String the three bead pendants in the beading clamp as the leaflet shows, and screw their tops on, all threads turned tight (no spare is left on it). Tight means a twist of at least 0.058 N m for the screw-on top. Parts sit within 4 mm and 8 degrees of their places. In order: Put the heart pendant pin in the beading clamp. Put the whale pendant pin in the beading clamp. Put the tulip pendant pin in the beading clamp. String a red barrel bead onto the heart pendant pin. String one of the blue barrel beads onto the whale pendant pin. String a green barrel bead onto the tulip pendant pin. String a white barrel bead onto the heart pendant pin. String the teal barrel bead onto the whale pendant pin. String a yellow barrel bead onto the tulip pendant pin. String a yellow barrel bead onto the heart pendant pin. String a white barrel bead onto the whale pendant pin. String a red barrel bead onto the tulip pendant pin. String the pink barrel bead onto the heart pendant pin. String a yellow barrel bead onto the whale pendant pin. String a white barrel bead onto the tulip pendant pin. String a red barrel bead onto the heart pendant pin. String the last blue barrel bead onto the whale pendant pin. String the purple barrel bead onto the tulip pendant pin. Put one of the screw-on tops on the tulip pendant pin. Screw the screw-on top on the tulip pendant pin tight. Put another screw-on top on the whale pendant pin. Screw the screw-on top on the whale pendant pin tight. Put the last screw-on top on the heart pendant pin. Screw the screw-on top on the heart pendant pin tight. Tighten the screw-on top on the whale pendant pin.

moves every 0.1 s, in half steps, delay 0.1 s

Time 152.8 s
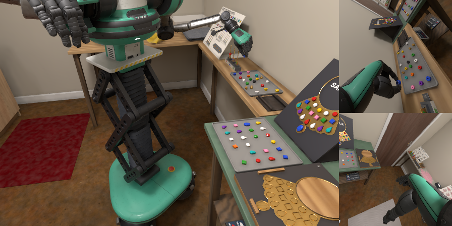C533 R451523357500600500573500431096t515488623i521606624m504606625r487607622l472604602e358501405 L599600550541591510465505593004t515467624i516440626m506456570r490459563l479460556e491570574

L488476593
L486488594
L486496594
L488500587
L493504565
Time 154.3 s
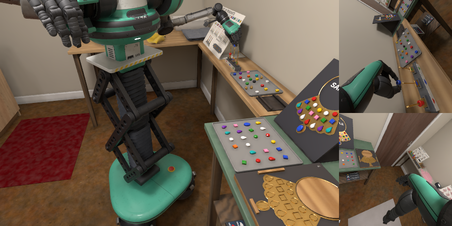C533 R451523357500600500573500431096t515488623i521606624m504606625r487607622l472604602e358501405 L594598581541591511465505593004t515467624i516440626m506456570r490459563l479460556e490566577

L501508502
L503514503503500500500
L501514502
L500512500
hold
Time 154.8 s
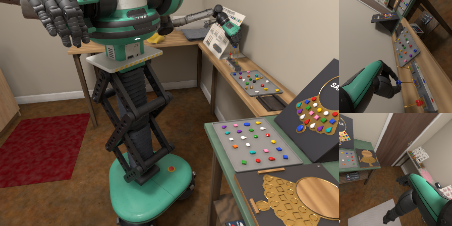C533 R451523357500600500573500431096t515488623i521606624m504606625r487607622l472604602e358501405 L594601581541591512465504593004t515467624i516440626m506456570r490459563l479460556e490566577

L500502500
hold
hold
hold
L500518500
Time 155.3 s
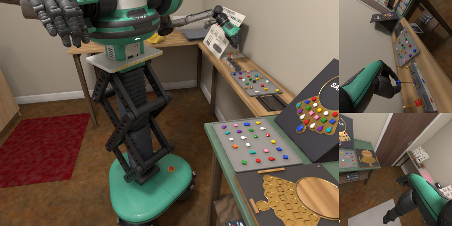C533 R451523357500600500573500431096t515488623i521606624m504606625r487607622l472604602e358501405 L594601581541591512465504593004t515467624i516440626m506456570r490459563l479460556e490566577

L500540500
L500554500
L500556500
L499544498
L500528500t499497499r500500499
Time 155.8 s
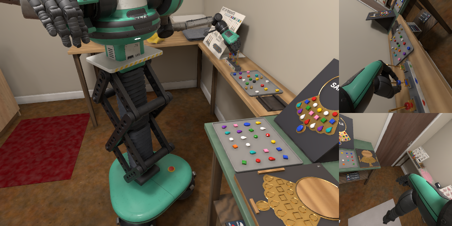C533 R451523357500600500573500431096t515488623i521606624m504606625r487607622l472604602e358501405 L595614581541590511465504593004t515467624i516440626m506456569r490459562l479460556e491570574

L500516500500498500500t500499500i500501500
L498514501t500501500i500499500r500500501
Li500498500
Lt501501500i500497500
Lt500502500i499497500
